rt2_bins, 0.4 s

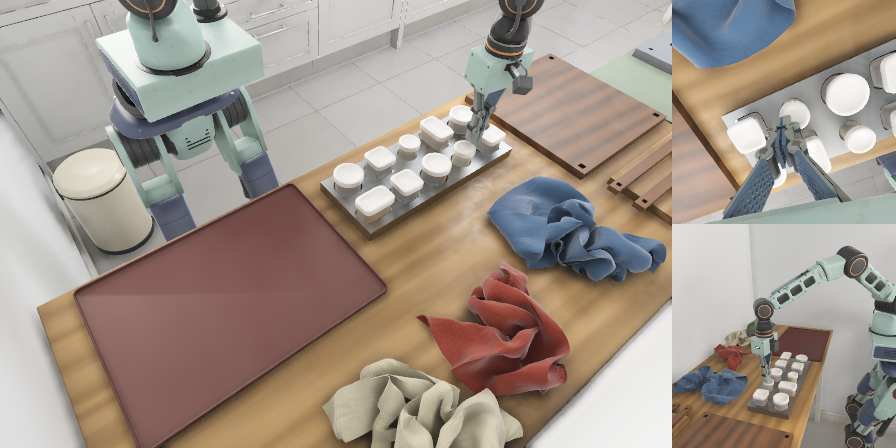R 500 404 90, 0 0 -100, -18 -98 0, 0. Base. Camera 868 -256 669, -48 40 -78, 62 79 2

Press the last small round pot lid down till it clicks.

0 128 118 111 129 128 128 253 128 128 128
